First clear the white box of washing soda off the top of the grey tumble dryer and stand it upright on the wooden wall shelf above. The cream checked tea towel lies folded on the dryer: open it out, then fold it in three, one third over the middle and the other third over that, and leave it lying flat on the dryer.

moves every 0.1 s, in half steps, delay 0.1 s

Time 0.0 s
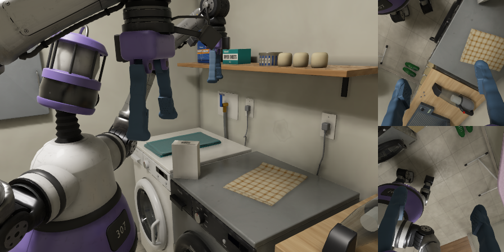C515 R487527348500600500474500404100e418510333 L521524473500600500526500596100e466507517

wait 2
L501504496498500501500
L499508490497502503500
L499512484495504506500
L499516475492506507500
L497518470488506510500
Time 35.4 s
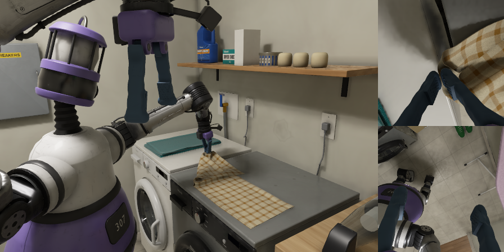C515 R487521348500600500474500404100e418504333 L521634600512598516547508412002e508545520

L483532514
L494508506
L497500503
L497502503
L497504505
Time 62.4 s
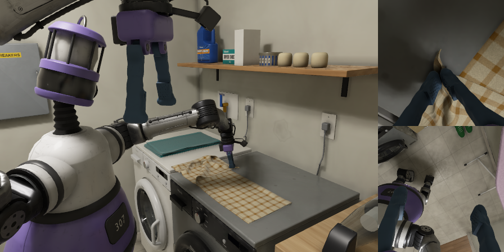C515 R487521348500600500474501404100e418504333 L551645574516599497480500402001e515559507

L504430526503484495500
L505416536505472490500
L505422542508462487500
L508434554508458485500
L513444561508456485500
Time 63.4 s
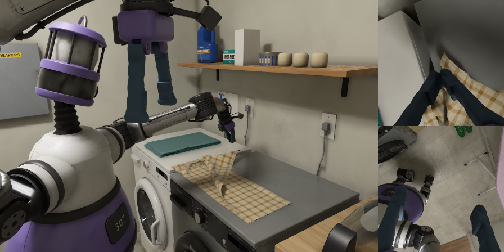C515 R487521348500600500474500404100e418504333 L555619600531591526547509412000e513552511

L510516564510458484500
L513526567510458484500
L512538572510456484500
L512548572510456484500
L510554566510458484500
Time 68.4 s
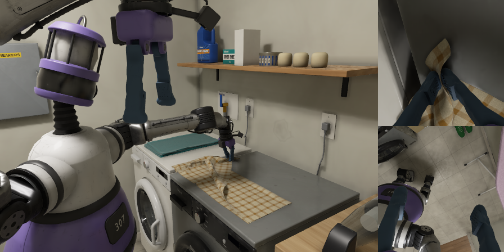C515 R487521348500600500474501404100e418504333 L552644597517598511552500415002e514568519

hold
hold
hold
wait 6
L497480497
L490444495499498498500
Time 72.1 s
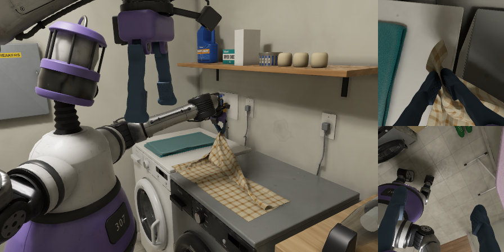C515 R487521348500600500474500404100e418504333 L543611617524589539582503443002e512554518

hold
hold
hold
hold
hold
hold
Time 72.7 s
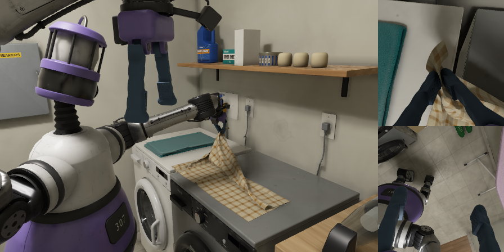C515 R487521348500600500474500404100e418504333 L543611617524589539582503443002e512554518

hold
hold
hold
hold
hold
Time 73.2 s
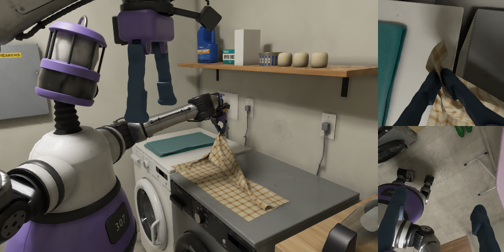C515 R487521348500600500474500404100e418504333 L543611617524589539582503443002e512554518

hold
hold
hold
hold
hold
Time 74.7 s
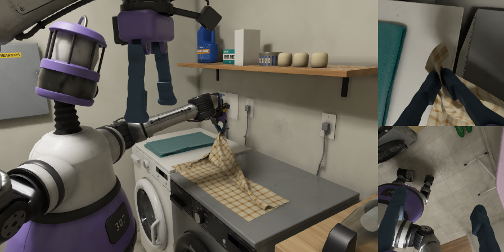C515 R487521348500600500474500404100e418504333 L543611617524589539582503443002e512554518

hold
hold
hold
hold
L511528522505492496500
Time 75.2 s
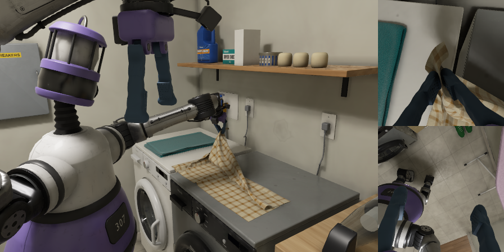C515 R487521348500600500474500404100e418504333 L543611617524589539582503443002e512554518

L520558544508484493500
L522572552510482491500
L524570549510482491500
L523560539508486493500
L522554531506490494500
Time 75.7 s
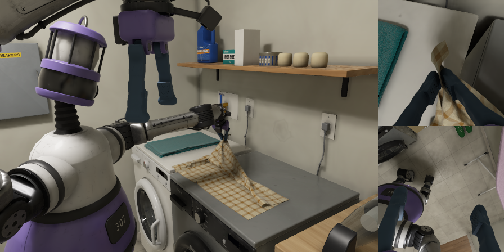C515 R487521348500600500474500404100e418504333 L548625627523585548589502454002e512567525

L522552524505492496500
L521550521503494497500
L520548517503496497500
L519542515503496497500
L513526508
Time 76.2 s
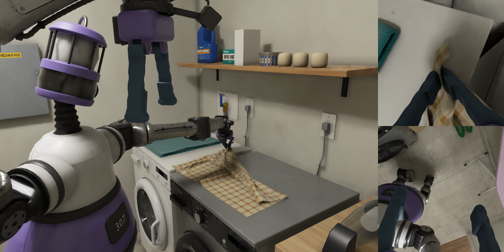C515 R487521348500600500474500404100e418504333 L554639634522582553592500461002e509580533

hold
L500500500
hold
hold
L498500501500500500538
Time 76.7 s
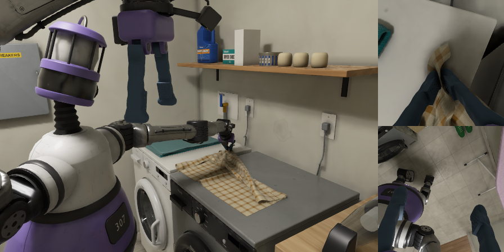C515 R487521348500600500474500404100e418504333 L556643635522581554593500462002e507584535

hold
hold
hold
hold
hold
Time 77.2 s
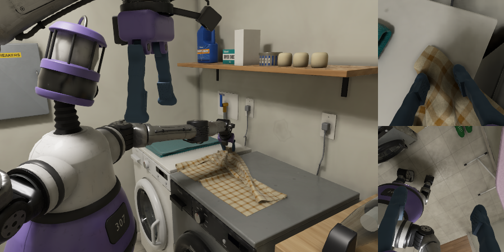C515 R487521348500600500474500404100e418504333 L556643635522581554593500462040e507583535

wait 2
L500496500
L499460496
L498416486
L496402466
L498414448501502502500
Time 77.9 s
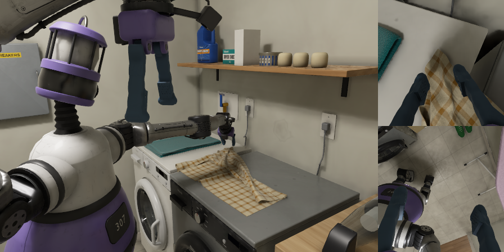C515 R487521348500600500474500404100e418504333 L555630633523581554592499462040e509577532

L501444437497516505500
L504472432492534509500
L505486417489540512500
L504488400489540512500
L505488389491540511500e500442433
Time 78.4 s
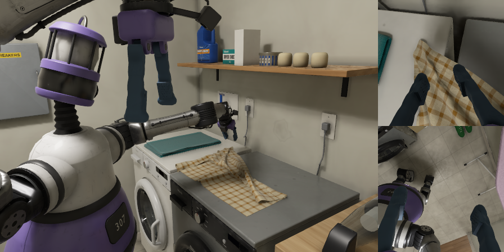C515 R487521348500600500474500404100e418504333 L556619613529585543580503440040e514561516

L507488389491540511500e496448434
L506488391489538512500
L503490390489538512500
L503492390489540512500
L503492390489540512500
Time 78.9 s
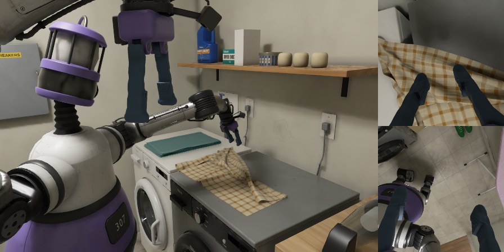C515 R487521348500600500474500404100e418504333 L557615582533591523552503415040e513548497

L499496391489542512500
L498500394490542509500
L497502403492544502500
L496504413492548496500
L496506420493550492500
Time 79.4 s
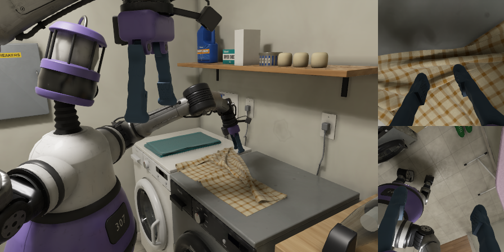C515 R487521348500600500474500404100e418504333 L556615551534594500508498400040e507539481

L494506422493550490497e479468486
L494508422493548490497e482472489
L493510423493548492500e484478488
L491510423495550491500
L491510423495550491500
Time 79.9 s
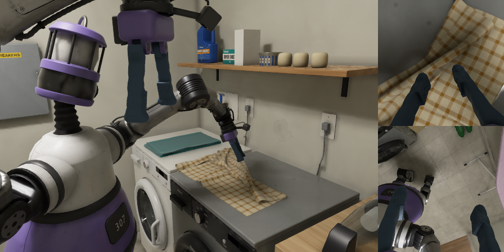C515 R487521348500600500474500404100e418504333 L554617531538591480465494406037e503533477

L491512423493550492500
L488512422493550492500
L489512424493548490500
L489510424493548490500
L489510424493550492500
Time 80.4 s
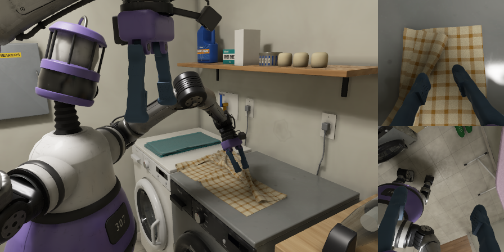C515 R487521348500600500474500404100e418504333 L551620507530585456423495437037e500531473

L489512424495550491497
L487512424495550491497
L488510428493546492500
L492506454496528495500
L497502484497510499500
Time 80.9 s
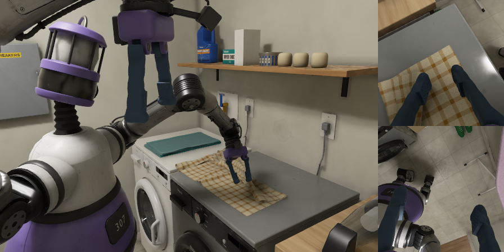C515 R487521348500600500474500404100e418504333 L548623489515581443403500474034e499533468

L500500500
L501500502500500500500
hold
hold
hold
L504534492
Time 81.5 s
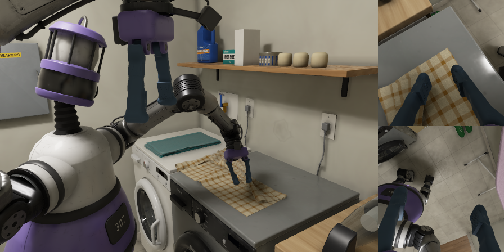C515 R487521348500600500474500404100e418504333 L548623489515581443403500475034e499533468

L510568484e523534505
L513580481
L511574482
L505558488e518546490
L500540494e514546483
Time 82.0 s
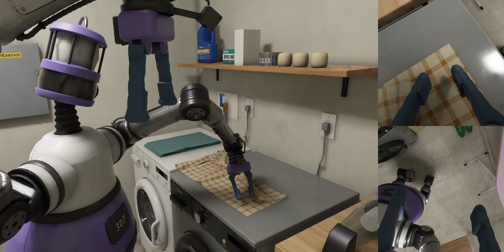C515 R487521348500600500474500404100e418504333 L550639485514581443403499475034e505542469

L502520479497500499500e503526482
L502512460493500498500e498510486
L503512451491502499500
L504512446491502499500
L504512446491500499500
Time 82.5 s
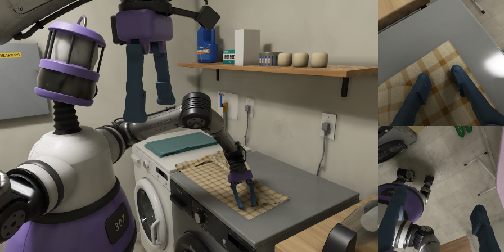C515 R487521348500600500474500404100e418504333 L551643478515578439403500475034e505547465

L502512447491502499500
L502512447491502499500
L504510446491502499500
L504510446491500499500
L502510447491500499500
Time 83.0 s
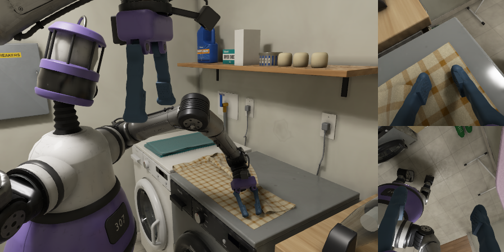C515 R487521348500600500474500404100e418504333 L552643464516572433403500477034e503547461

L502510447491502499500
L502510447491502499500
L502510447491502499500
L504504453491502499500e492510480
L505472482
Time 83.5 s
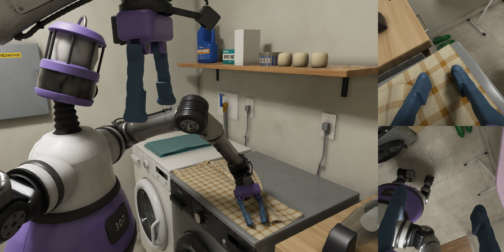C515 R487521348500600500474500404100e418504333 L553642451517566426402500478034e502548457

L507436515500498500500
L514420538509488503500
L523426547519480507500e470444499
L532434555526474509500e470450499
L534440556526474509500
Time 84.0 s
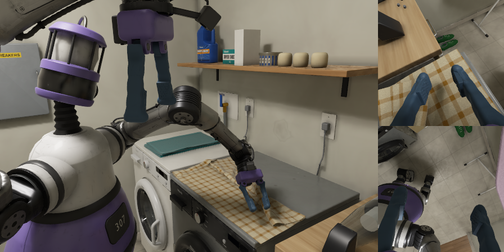C515 R487521348500600500474500404100e418504333 L558626457522572434405499468034e494536455

L521462533516484505500
L507488510
hold
hold
hold
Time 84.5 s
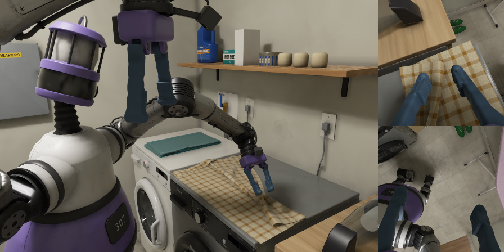C515 R487521348500600500474500404100e418504333 L562619463525579444409500458034e492534454

hold
hold
L499502498
hold
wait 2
L516528505500514500500
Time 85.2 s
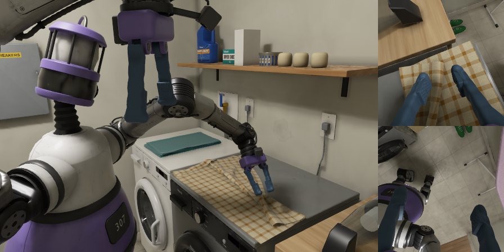C515 R487521348500600500474500404100e418504333 L562619462526579444409500458034e492534454

L532556509500528500496
L537564511500530500500
L531558507500528500500
L524560495499520498500
L516564484499508498500
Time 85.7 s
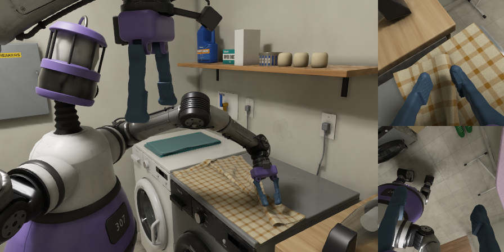C515 R487521348500600500474500404100e418504333 L570635464510579439402500483030e505549464

L508552487e513546494
L503534495500500500492e505536488
L497516499
L496510499500500500490
L497510499501500502490
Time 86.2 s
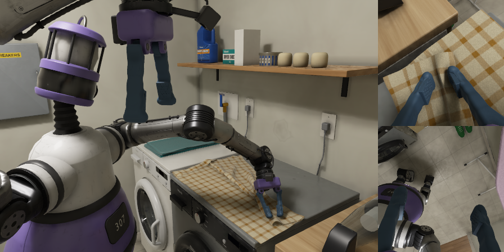C515 R487521348500600500474500404100e418504333 L571643462511578439401500483018e507556462

L500508500501500502494
L499510498
L497508499500498500495
L499510498
L501510497501500502500
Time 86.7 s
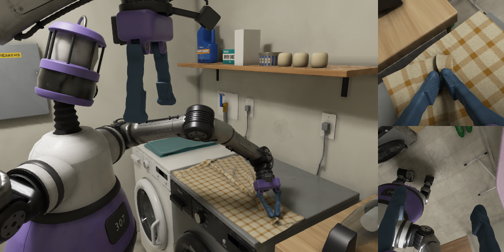C515 R487521348500600500474500404100e418504333 L571643462511578439401501483002e507556462

L502510499
hold
hold
L515466508
L528430514
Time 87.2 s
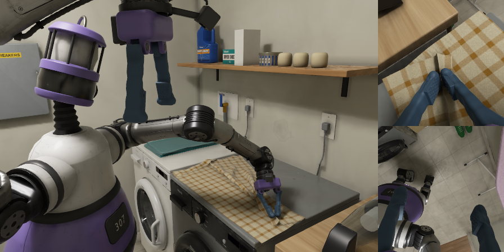C515 R487521348500600500474500404100e418504333 L572641462510578439401500483002e507555463

L521442512
L506478505
hold
hold
hold
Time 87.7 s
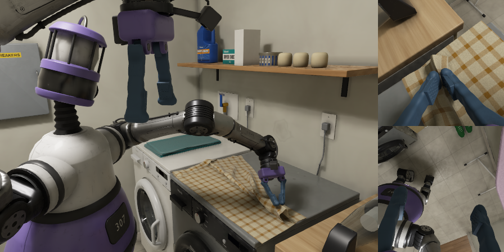C515 R487521348500600500474500404100e418504333 L575633464510579439401500483002e507552464

hold
hold
hold
L528472514505490490500
L556442526510482480500
L566432532514478477500
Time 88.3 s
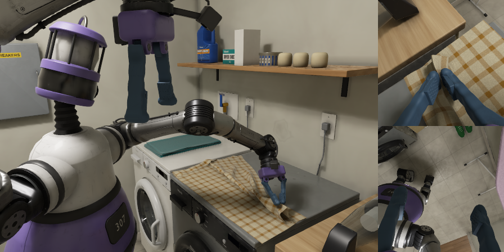C515 R487521348500600500474500404100e418504333 L577631465514579440402503480001e506551464

L569438533513478475500
L576442535514476472500
L579452538514474472500
L583474539516472470500
L586498540515472468500
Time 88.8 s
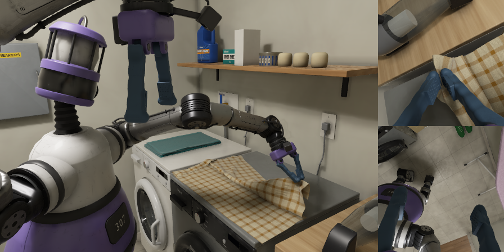C515 R487521348500600500474500404100e418504333 L598614475545579457412529462001e505547464

L585522538515472468500
L579544538516472470500
L570560535515476474500
L560570530512480477500e524566522
L549572522509484481500
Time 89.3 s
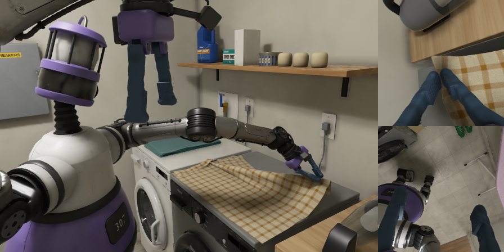C515 R487521348500600500474500404100e418504333 L620621485572567483435557449001e509560465

L538568520506486486500
L528566514505490490500
L520562510504494492500
L512538505503496495500
L503512501
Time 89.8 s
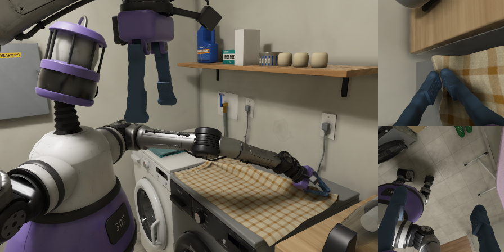C515 R487521348500600500474500404100e418504333 L630640490581558496449567446001e513579473

L500500500
hold
hold
hold
hold
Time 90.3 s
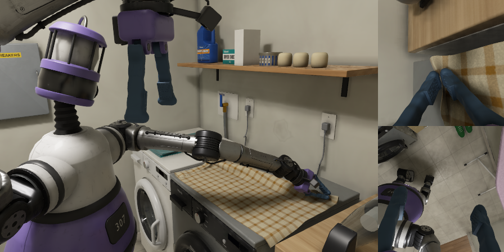C515 R487521348500600500474500404100e418504333 L630641490582557496450568446001e513579473

L498492501500500500528
L499486503
L503490501
L504500501
L506504505
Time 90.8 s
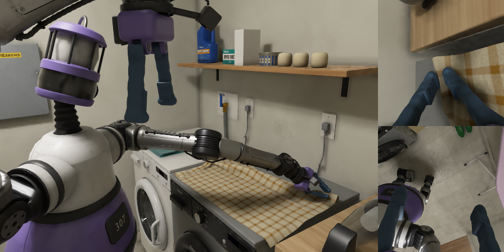C515 R487521348500600500474500404100e418504333 L630639491582557496450568446018e513578472

L508504506
L514504510
L521504512
L526504515
L526502517
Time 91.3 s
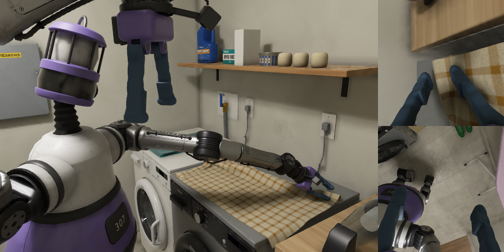C515 R487521348500600500474500404100e418504333 L634639493582557496450568446029e515583481

L529498518499500498500
L521498514
L504488511
L489478504500500500500e502450451
L479476498e498438440
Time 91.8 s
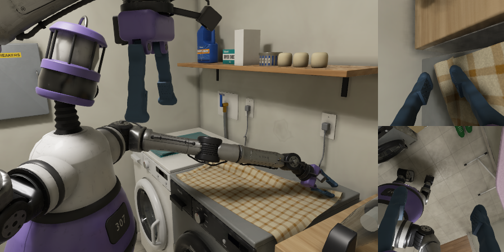C515 R487521348500600500474500404100e418504333 L639637497582557496451568445030e516584487

L477478499e495448449
L480474504e494456462
L479472507e493464464
L467468516493494504500e487462458
L456466528487484506500e487450460
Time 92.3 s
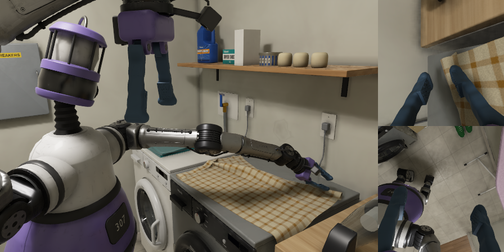C515 R487521348500600500474500404100e418504333 L632630498582557496450567445030e514572475

L458474532480474508500
L463486530470468511500
L462492533466464513500
L456490541468464512500
L453488544468464512500
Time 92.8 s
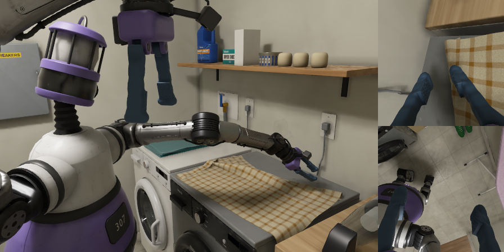C515 R487521348500600500474500404100e418504333 L622625506577564502462549421030e512562471

L453488544468464512500
L453490544468464512500
L453492544468464512500
L454492546468464512500
L452492547469464514506
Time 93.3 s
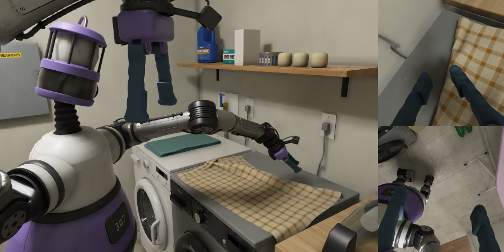C515 R487521348500600500474500404100e418504333 L607621519567574506493515401030e510551472

L444492555478470515500e496470522
L438492563486478515514
L432494571491484518500
L430496576496488520507
L428498579496490520500
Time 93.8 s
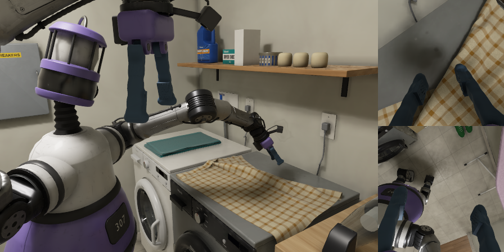C515 R487521348500600500474500404100e418504333 L592619535555583507515499401044e509545478

L428498579496490520508
L428498579498490520500
L432500576497490518500
L457500549497494511500
L486500517
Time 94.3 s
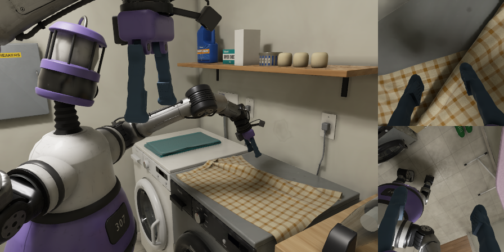C515 R487521348500600500474500404100e418504333 L572619557538592509525499403059e510543488

hold
hold
hold
L500500500
hold
L502498499
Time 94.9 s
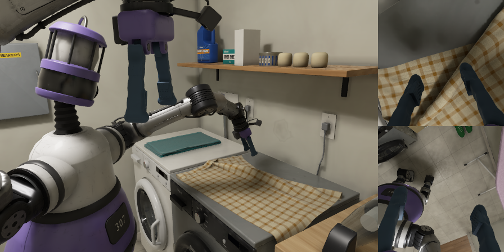C515 R487521348500600500474500404100e418504333 L570619559536593509525499403059e510543489

hold
hold
hold
L512524519500496506492
L522550537497494511485
L523566539497494511500
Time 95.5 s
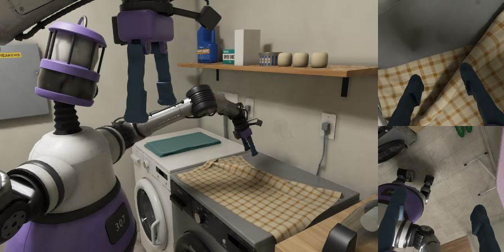C515 R487521348500600500474500404100e418504333 L572620560535593509526500404059e511545491

L516568531499494509500
L504568513499496504500
L496570499
L495558497
L499540503
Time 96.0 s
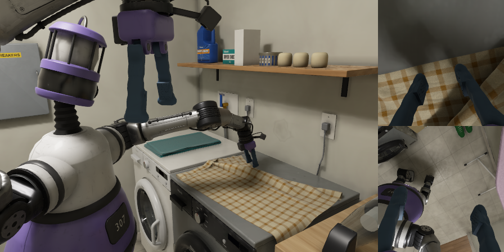C515 R487521348500600500474500404100e418504333 L575639567527596509530500405044e516560500

L511518513502494493500
L520512525505488488500
L527512533505486488500
L526512536505484488500
L526512536507484487500
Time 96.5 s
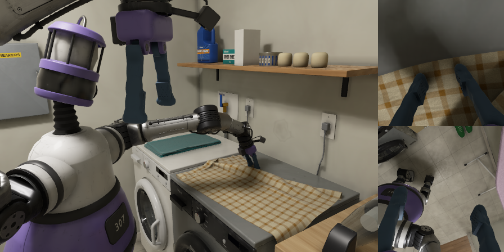C515 R487521348500600500474501404100e418504333 L578643571534593513537500407044e516564503

L528512535506486486500
L528512537506486486500
L525506534507486487500
L512472519504490492500
L500432500501498497500
